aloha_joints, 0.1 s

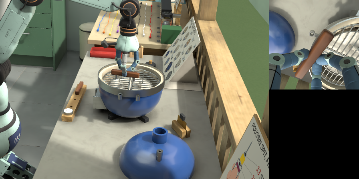R joints -3 12 80 -4 77 -80, 486 7 262, -1 -6 -100, 10 99 -6, 11, tips 0 -18 146, 4 10 141, -6 10 142. Torso joints 160. Base. Camera 571 -1382 901, -3 89 -46, 100 6 6
[-0.049, 0.205, 1.403, -0.071, 1.350, -1.403, 0.07, 0.000, -0.018, 0.146, 0.004, 0.010, 0.141, -0.006, 0.010, 0.142, 0.160, 0.000, 0.000, 0.000]

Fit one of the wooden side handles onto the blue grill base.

[-0.031, 0.258, 1.411, -0.078, 1.278, -1.520, 0.17, 0.000, 0.015, 0.124, -0.020, -0.012, 0.116, 0.020, -0.012, 0.117, 0.160, 0.000, 0.000, 0.000]
